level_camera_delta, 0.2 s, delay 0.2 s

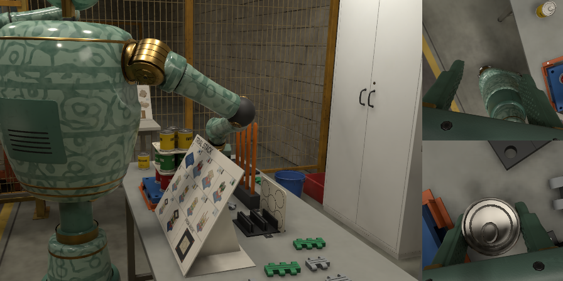R 22 499 1564, -4 91 41, 100 0 9, 52. L -535 99 1640, 5 98 20, 97 0 -24, 66. Base. Camera 563, 0 23 97, 100 -1 0

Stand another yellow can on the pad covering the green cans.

R494408497500505500488 L500500499 B500500500
